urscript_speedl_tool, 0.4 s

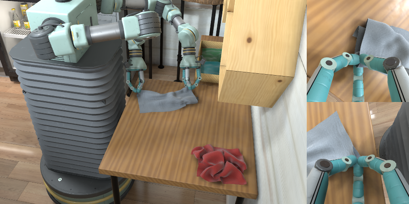R -73 816 1134, 4 84 -54, -57 47 68, 0, tips 0 -10 145, 6 4 144, -5 4 144. L 177 816 1156, 6 84 -54, -43 -47 -77, 0, tips 0 9 144, 5 -1 143, -8 -4 144. Base. Camera 846, 0 62 79, 100 0 0

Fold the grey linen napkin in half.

speedl(in_tool([-0.013, 0.024, 0.000, 0.05, 0.03, 0.00]), a=5) # right
rq_move(255) # right
set_thumb([0.000, 0.000, 0.000]) # right
set_index([0.000, 0.000, 0.000]) # right
set_middle([0.000, 0.000, 0.000]) # right
speedl(in_tool([-0.014, -0.023, -0.003, -0.05, 0.02, -0.01]), a=5) # left
rq_move(255) # left
set_thumb([0.000, 0.000, 0.000]) # left
set_index([0.000, 0.000, 0.000]) # left
set_middle([0.000, 0.000, 0.000]) # left
set_base([0.000, 0.000, 0.000])
